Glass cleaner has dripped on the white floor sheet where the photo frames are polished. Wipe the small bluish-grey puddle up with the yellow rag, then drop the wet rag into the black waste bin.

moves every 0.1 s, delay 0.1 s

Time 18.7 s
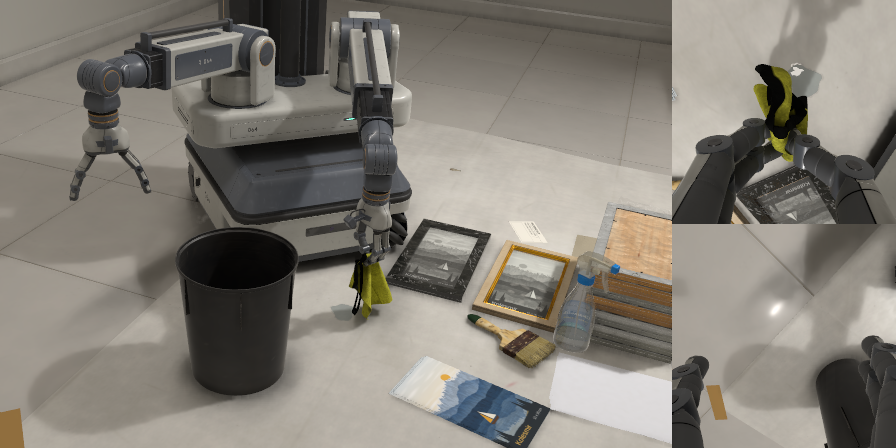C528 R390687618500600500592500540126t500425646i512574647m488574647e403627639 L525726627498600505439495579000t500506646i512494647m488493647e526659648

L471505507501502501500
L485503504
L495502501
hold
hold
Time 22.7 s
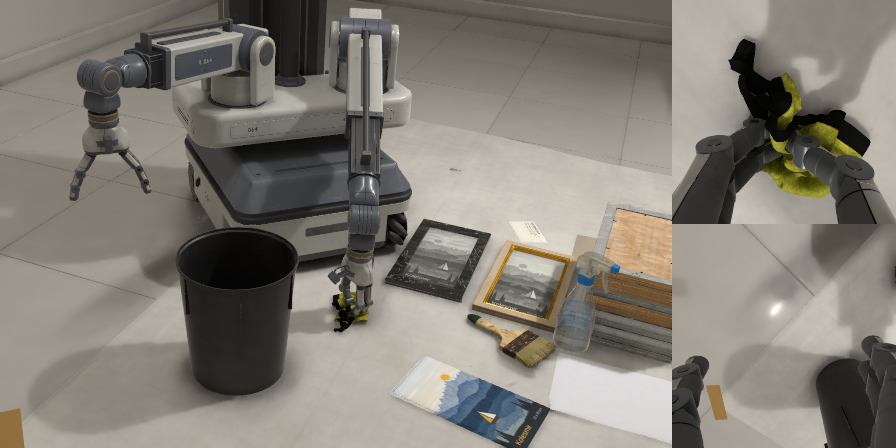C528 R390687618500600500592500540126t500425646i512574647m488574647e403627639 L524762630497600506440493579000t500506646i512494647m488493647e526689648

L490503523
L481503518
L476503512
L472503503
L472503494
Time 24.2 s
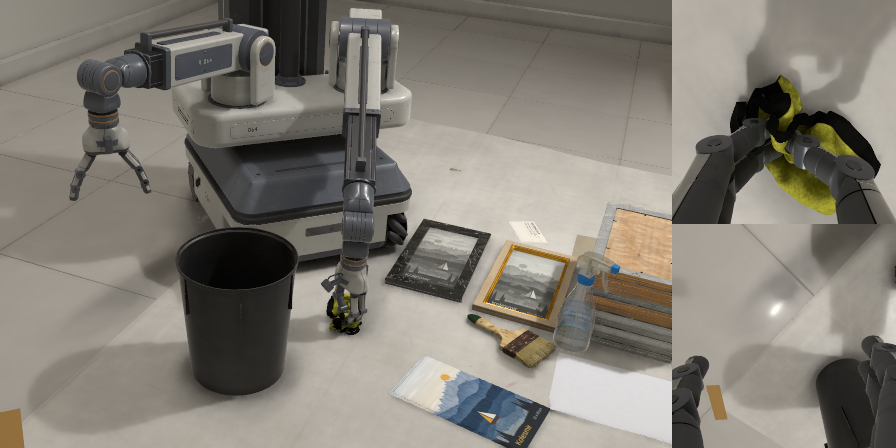C528 R390687618500600500592500540126t500425646i512574647m488574647e403627639 L523762621497600506440493579000t500506646i512494647m488493647e525689639

L517503531
L506503535
L493503535
L483503531
L473503523
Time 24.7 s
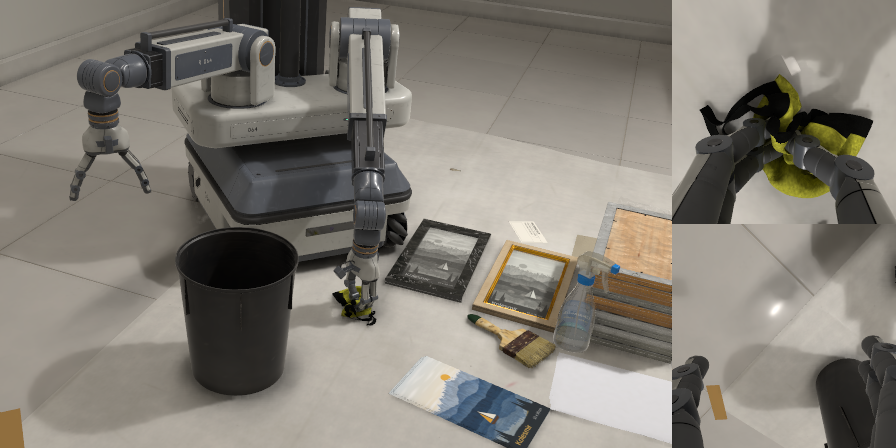C528 R390687618500600500592500540126t500425646i512574647m488574647e403627639 L524762636497600505440494579000t500506646i512494647m488493647e526688654

L467503513
L465503501
L468503492
L479503492
hold
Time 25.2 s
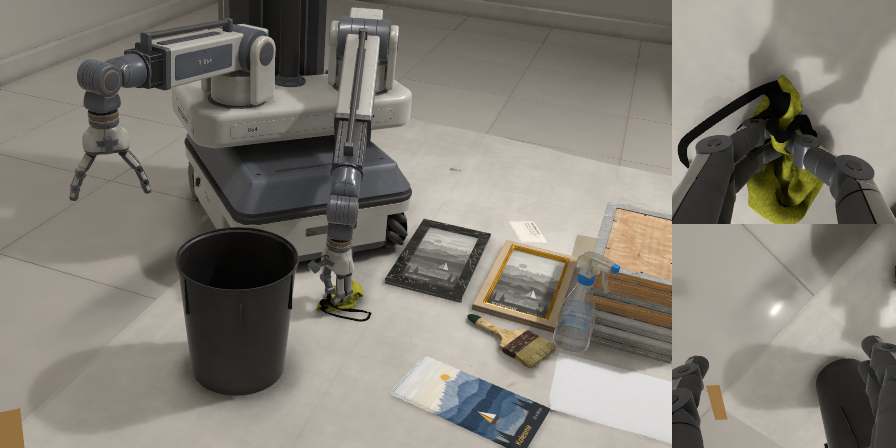C528 R390687618500600500592500540126t500425646i512574647m488574647e403627639 L510762637497600506440494579000t500506646i512494647m488493647e515688655

hold
hold
hold
L499493501
L499481501499501501500
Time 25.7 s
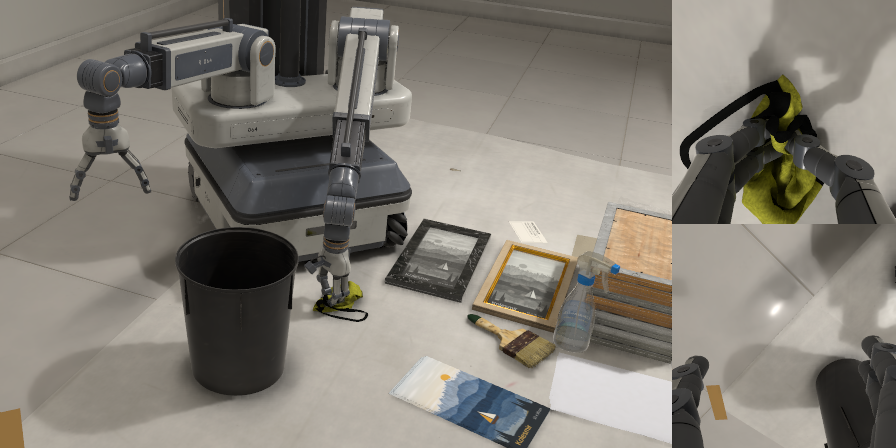C528 R390687618500600500592500540126t500425646i512574647m488574647e403627639 L510761637497600506440494579000t500506646i512494647m488493647e514687655

L499467500
L499456499498501500500
L498449499498501500500
L498446498498502500500
L497446496498502501500
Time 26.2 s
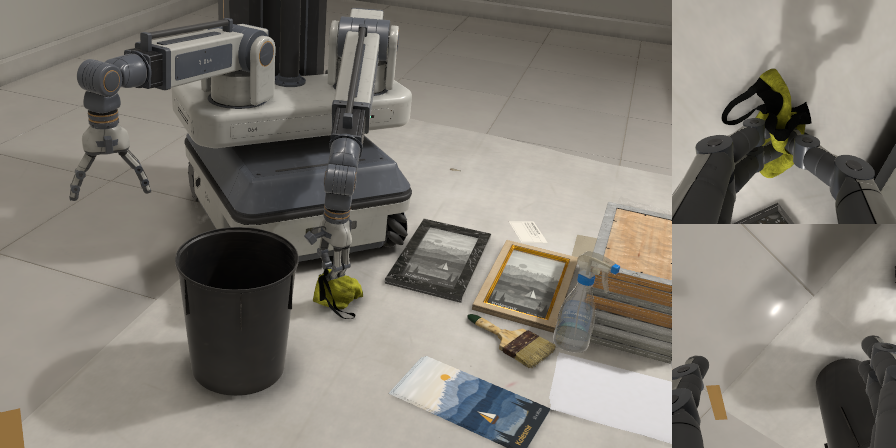C528 R390687618500600500592500540126t500425646i512574647m488574647e403627639 L509738637497600502441496581000t500506646i512494647m488493647e514668658

L495446495498501501500
L494446493498501501500
L493446491498501500500
L493447490498501500500
L492447490498501500500
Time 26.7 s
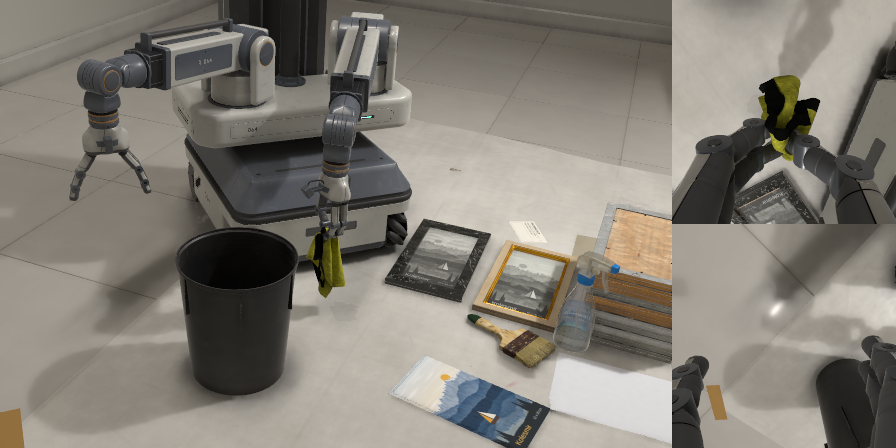C528 R390687618500600500592500540126t500425646i512574647m488574647e403627639 L506709633496600498443499582000t500506646i512494647m488493647e512645658

L492447490498501501500
L492447490498502501500
L492448490498502501500
L492448489498501500500
L492447489498501500500
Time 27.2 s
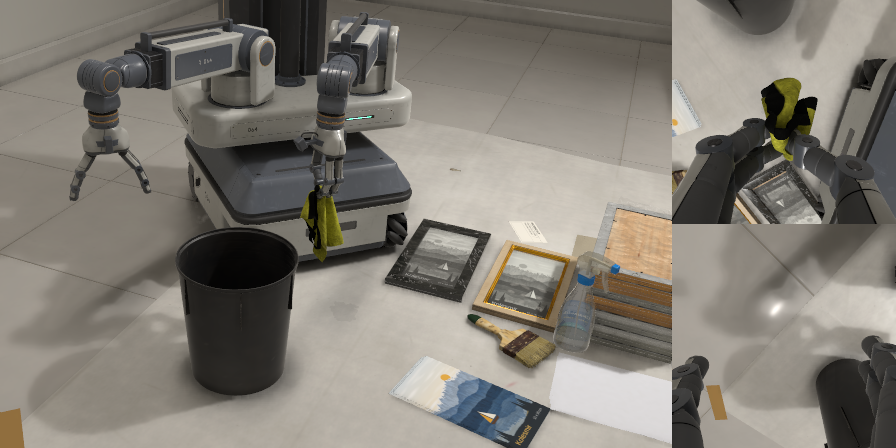C528 R390687618500600500592500540126t500425646i512574647m488574647e403627639 L501681628495600494445502583000t500506646i512494647m488493647e509623656

L492447488498501501500
L489449486498501501500
L486452481498501500500
L480458474498502500500
L476465468498501501500
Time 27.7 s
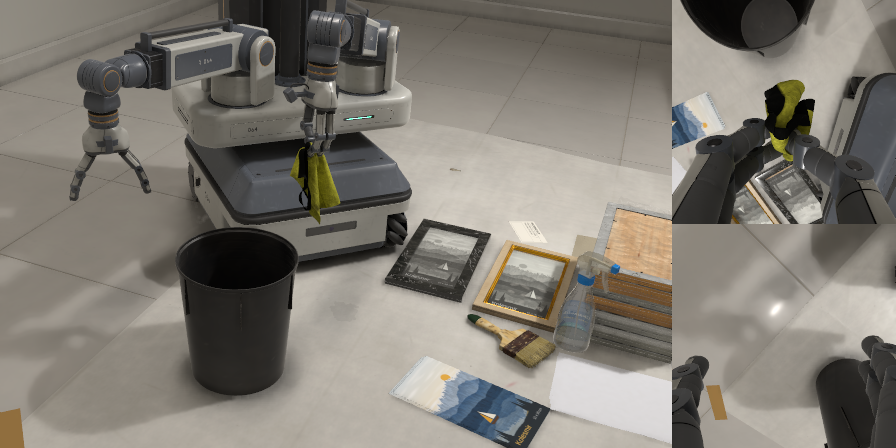C528 R390687618500600500592500540126t500425646i512574647m488574647e403627639 L494655619495599491447505585000t500506646i512494647m488493647e503601648

L471475463497501501500
L469484459497501501500
L467492457497502501500
L467498456
L466501456498501501500
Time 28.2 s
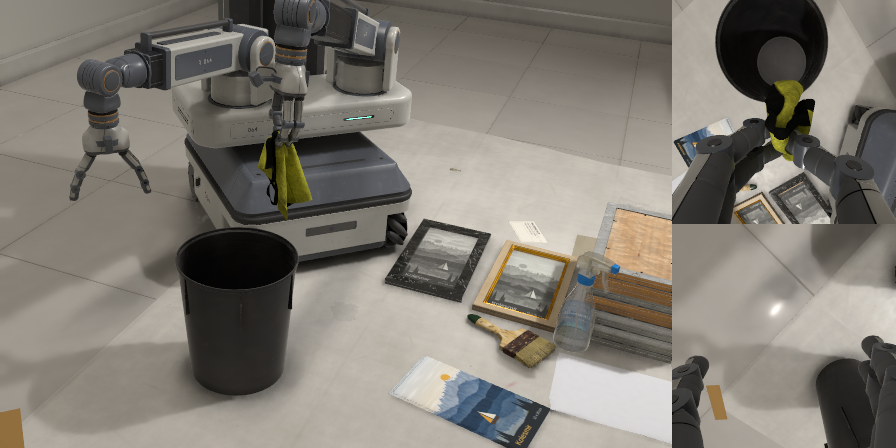C528 R390687618500600500592500540126t500425646i512574647m488574647e403627639 L477647598493599487449508585000t500506646i512494647m488493647e489593629

L467503456497501501500
L468510458497501501500
L471520461497501500500
L479536472497501500500
L488548484497501501500
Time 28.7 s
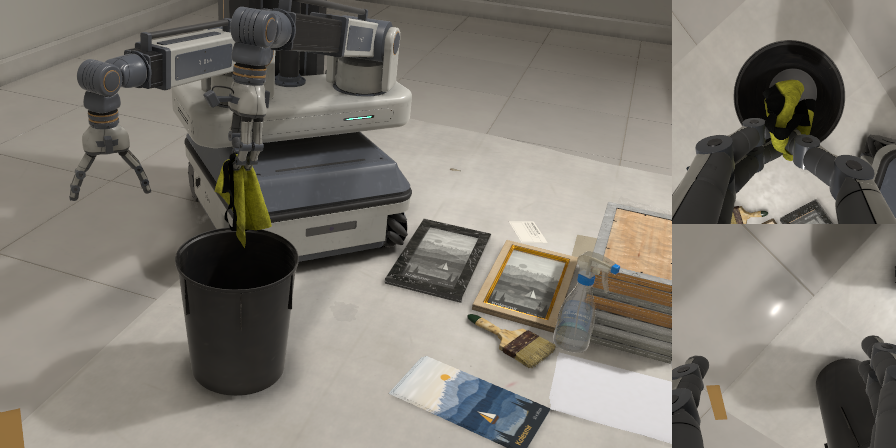C528 R390687618500600500592500540126t500425646i512574647m488574647e403627639 L461654578493598483450511586000t500506646i512494647m488493647e475599612

L496555493497501501500
L499554498497502501500
L501548500
L501541500498501501500
L501531500
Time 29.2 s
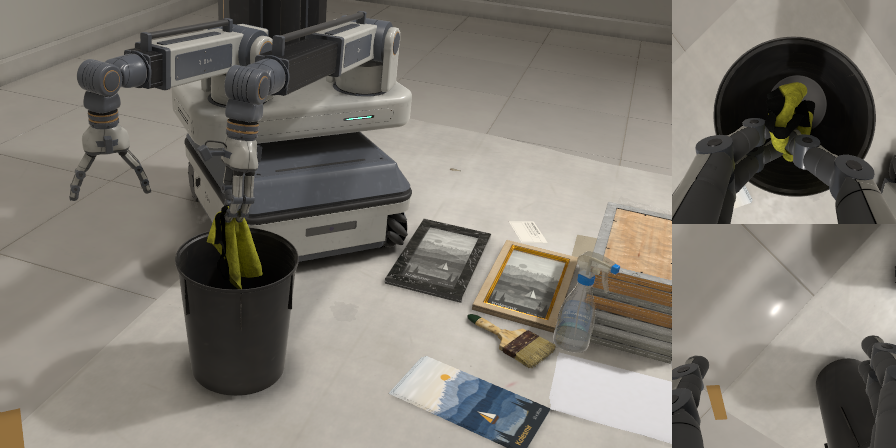C528 R390687618500600500592500540126t500425646i512574647m488574647e403627639 L460680576491597479452514587000t500506646i512494647m488493647e475622613

L501522500499500500500
L500512500
L500505500
hold
hold
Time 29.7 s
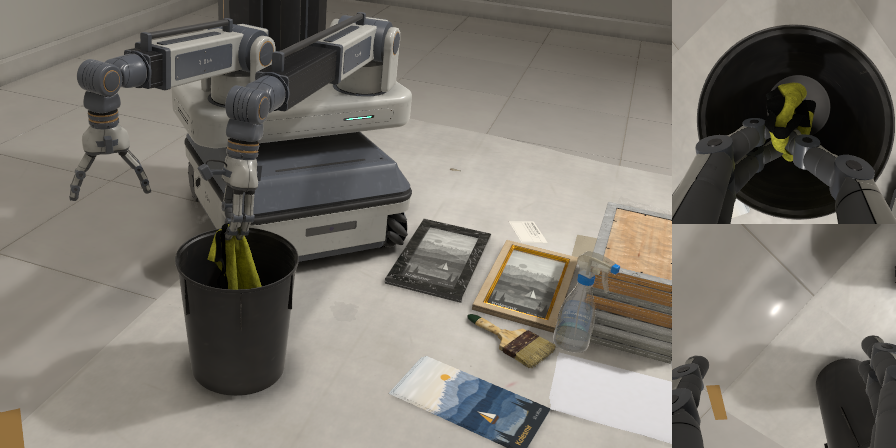C528 R390687618500600500592500540126t500425646i512574647m488574647e403627639 L460686577491597478452515586000t500506646i512494647m488493647e475627613

hold
hold
L500500500
hold
hold
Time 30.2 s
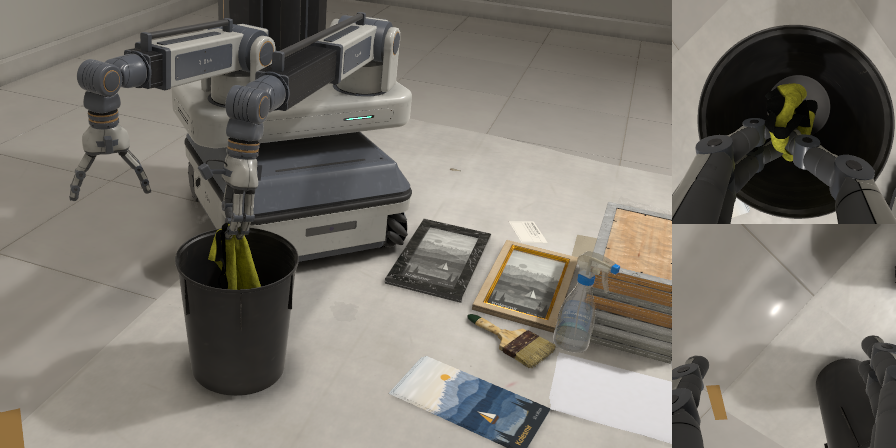C528 R390687618500600500592500540126t500425646i512574647m488574647e403627639 L460685577491597478452515586000t500506646i512494647m488493647e475626613

hold
hold
hold
Lt500479488i500517492m500516492
Lt500494495i500503497m500502497
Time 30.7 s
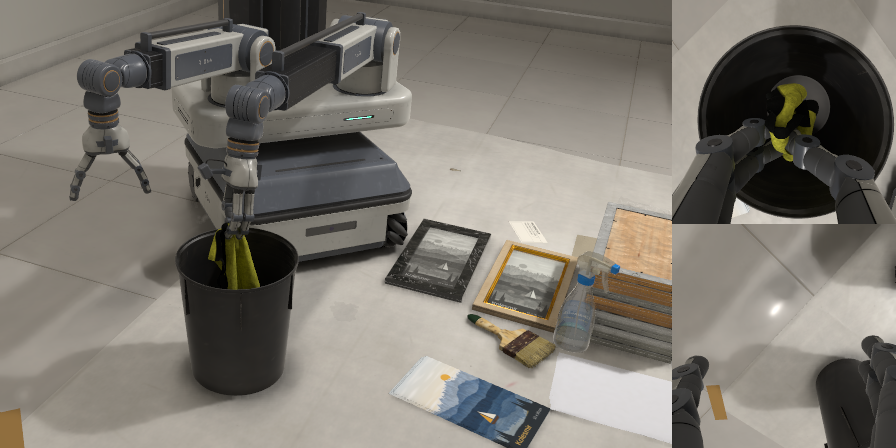C528 R390687618500600500592500540126t500425646i512574647m488574647e403627639 L460685577491597478452515586000t500506646i512494647m488493647e475626613

Lt500519500i500482500m500482500
Lt500529500i500475500m500476500
Lt500528501i500476501m500477501
Lt500519500i500480500m500481500
hold
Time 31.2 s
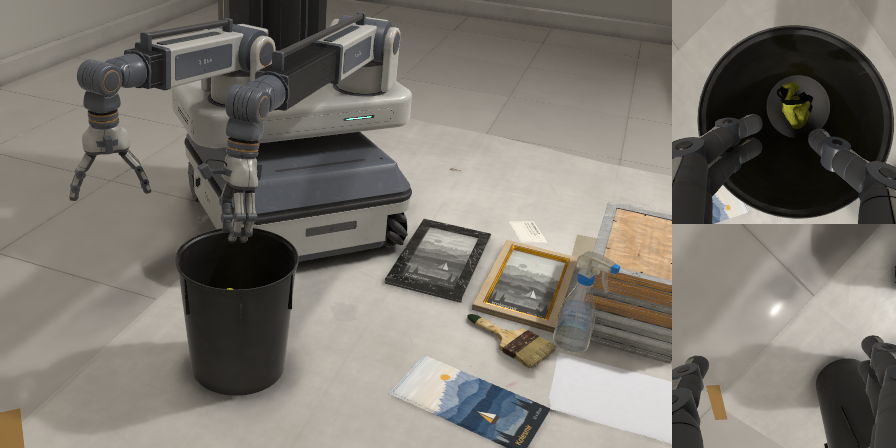C528 R390687618500600500592500540126t500425646i512574647m488574647e403627639 L460685577491597478452515586049t500535646i512469647m488468647e475626613

hold
hold
hold
L500498499t500506500i500494500m500494500
L500489499t500510500i500490500m500490500
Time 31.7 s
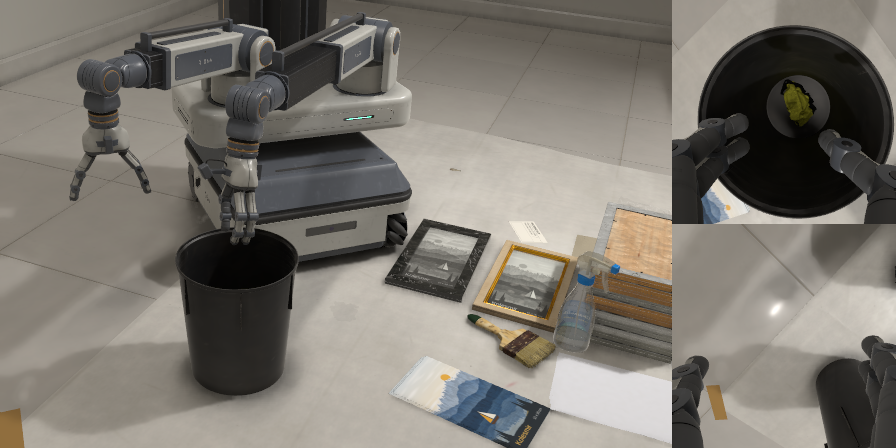C528 R390687618500600500592500540126t500425646i512574647m488574647e403627639 L460685577491597478452515586060t500539646i512462647m488462647e475626613

L501478500
L501466501
L501457500
L500453500
L501456500
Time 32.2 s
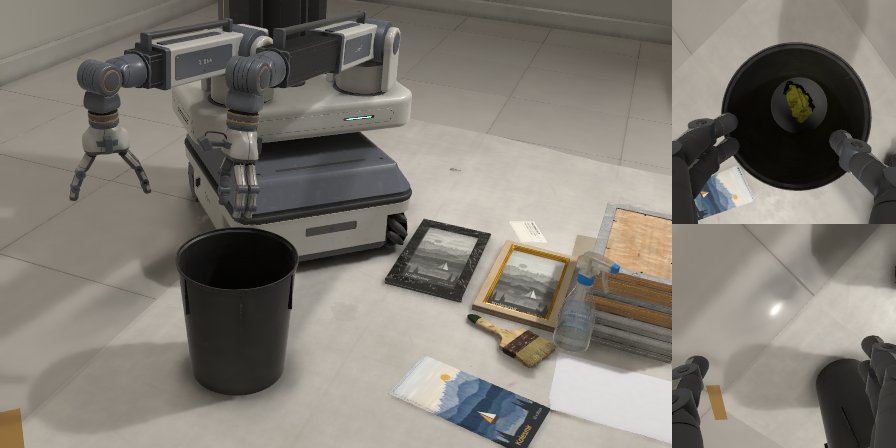C528 R390687618500600500592500540126t500425646i512574647m488574647e403627639 L460667577491597478452515586079t500549646i512452647m488453647e475610613

L501465500
L501476500
L500488500
hold
hold
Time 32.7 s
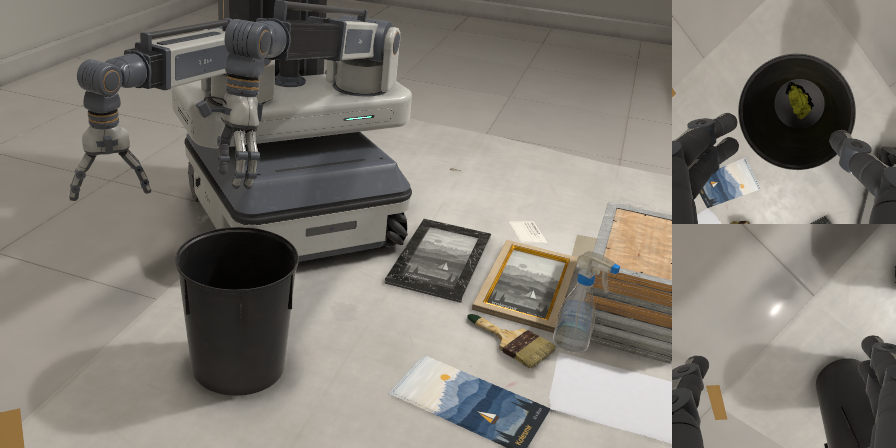C528 R390687618500600500592500540126t500425646i512574647m488574647e403627639 L460655577491597478452515586079t500549646i512452647m488453647e475601613

hold
hold
hold
L501502499
hold
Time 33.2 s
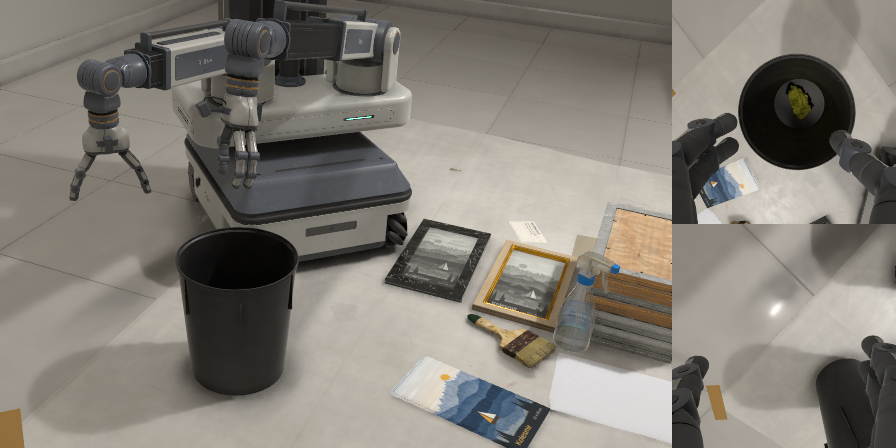C528 R390687618500600500592500540126t500425646i512574647m488574647e403627639 L460655577491597478452515586079t500549646i512452647m488453647e475601613

hold
hold
hold
hold
hold
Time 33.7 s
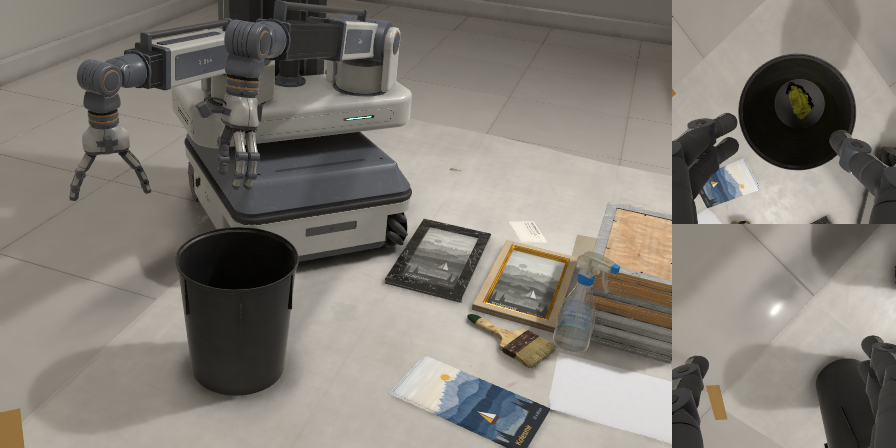C528 R390687618500600500592500540126t500425646i512574647m488574647e403627639 L460655576491597478452515586079t500549646i512452647m488453647e475601613

hold
hold
hold
hold
hold
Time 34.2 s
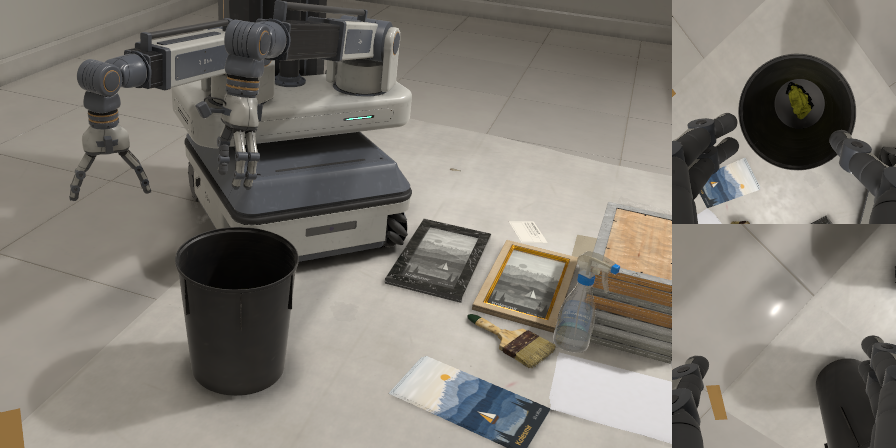C528 R390687618500600500592500540126t500425646i512574647m488574647e403627639 L460655576491597478452515586079t500549646i512452647m488453647e475601613

hold
hold
hold
hold
hold
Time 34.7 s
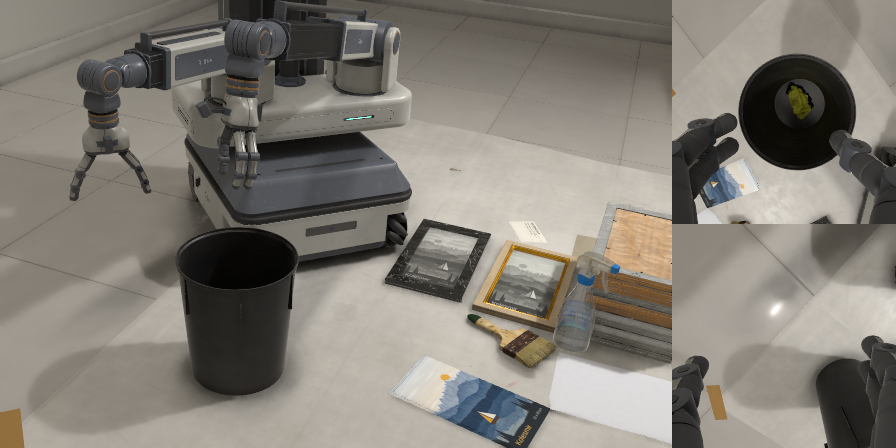C528 R390687618500600500592500540126t500425646i512574647m488574647e403627639 L460655576491597478452515586079t500549646i512452647m488453647e475601613

done
